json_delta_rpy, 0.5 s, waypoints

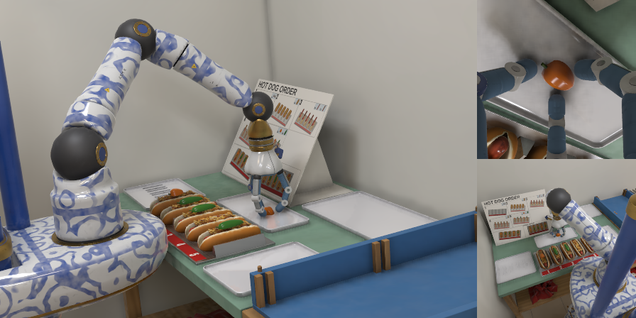R 521 89 18, 0 -1 -100, 11 -99 1, 38, tips 0 -29 146, 23 14 146, -22 13 146. Base. Camera -300 -1544 609, 41 88 -24, 89 -44 -9

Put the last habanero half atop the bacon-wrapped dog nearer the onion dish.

{"arm": {"position": {"x": 0.0, "y": 0.2, "z": 8.2}, "rotation": {"roll": 0.0, "pitch": -0.1, "yaw": 0.3}, "grip": 0.19, "thumb": {"thumb_x": 0.0, "thumb_y": 4.7, "thumb_z": -1.7}, "index": {"index_x": -8.0, "index_y": -4.7, "index_z": -2.8}, "middle": {"middle_x": 6.3, "middle_y": -4.0, "middle_z": -2.9}}, "base": {"forward": 0.0, "left": 0.1, "turn_left": 0.0}}
